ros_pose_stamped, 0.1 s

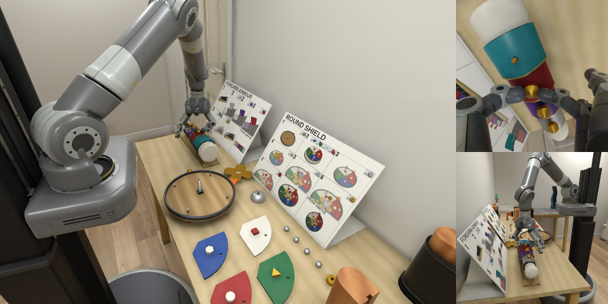R 417 485 111, -3 1 -100, -95 30 3, 17, tips 0 -22 156, 30 95 176, 0 18 158, -30 95 176. Base. Camera 239 -549 657, 25 81 -53, 96 -30 0
pose: {position: {x: 0.4173, y: 0.4851, z: 0.1111}, orientation: {x: 0.591, y: -0.806, z: -0.012, w: 0.009}}
gripper: {position: 0.0170}
thumb: {thumb_x: 0.0000, thumb_y: -0.0219, thumb_z: 0.1563}
index: {index_x: 0.0303, index_y: 0.0946, index_z: 0.1762}
middle: {middle_x: 0.0000, middle_y: 0.0184, middle_z: 0.1584}
ring: {ring_x: -0.0303, ring_y: 0.0953, ring_z: 0.1759}
base: {forward: 0.0000, left: 0.0000, turn_left: 0.000}

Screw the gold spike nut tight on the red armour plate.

pose: {position: {x: 0.4167, y: 0.4822, z: 0.1058}, orientation: {x: 0.588, y: -0.809, z: -0.012, w: 0.010}}
gripper: {position: 0.0020}
thumb: {thumb_x: 0.0000, thumb_y: -0.0110, thumb_z: 0.1514}
index: {index_x: 0.0303, index_y: 0.0944, index_z: 0.1763}
middle: {middle_x: 0.0000, middle_y: 0.0000, middle_z: 0.1491}
ring: {ring_x: -0.0303, ring_y: 0.0949, ring_z: 0.1761}
base: {forward: -0.0002, left: 0.0000, turn_left: 0.000}
